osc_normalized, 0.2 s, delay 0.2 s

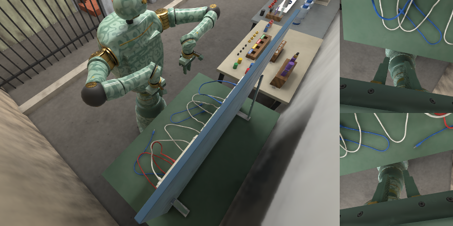R 320 -138 1099, 1 1 -100, -1 -100 -1, 30. L 324 141 1095, 1 0 -100, 0 -100 0, 30. Base. Camera 767 -500 1859, -36 36 -86, 77 64 -6

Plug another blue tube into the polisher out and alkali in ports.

[0.005, 0.014, -0.051, 0.004, 0.039, -0.083, 0.39, 0.000, 0.000, 0.000, 0.000, 0.000, 0.000, 0.45, 0.000, -0.002, 0.000]
